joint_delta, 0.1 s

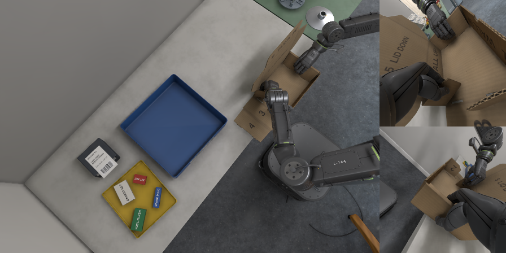R joints 34 41 -64 97 78 -51 -53, 414 -89 868, 3 3 -100, 2 100 3, 19, tips 14 28 102, 17 59 105, 4 60 104, -10 60 102, -23 58 92. L joints 39 48 -69 101 61 -41 -25, 466 130 888, 14 5 -99, -36 93 0, 0, tips 13 -34 103, 17 -43 106, 4 -42 103, -10 -41 101, -22 -42 91. Torso joints 850. Base. Camera 438 705 1986, 17 -20 -96, -76 -65 1

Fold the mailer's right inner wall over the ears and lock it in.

R496495509472541508447482t500524490i499484495m500494498r500496499l500500500 L501495498492509498495501t505471484i499519491m499507496r500503498l494502500
